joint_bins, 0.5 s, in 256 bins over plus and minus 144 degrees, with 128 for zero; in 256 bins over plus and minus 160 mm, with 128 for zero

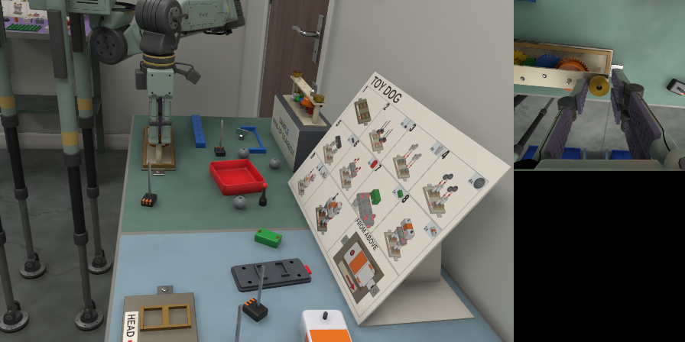R joints 22 111 82 99 68 94 -129, 357 -476 87, 0 0 -100, 11 -99 0, 30. Torso joints 544. Base. Camera 366 -1424 497, 20 86 -46, 98 -17 10

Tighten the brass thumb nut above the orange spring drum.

128 129 129 128 127 126 102 0 129 128 128 128
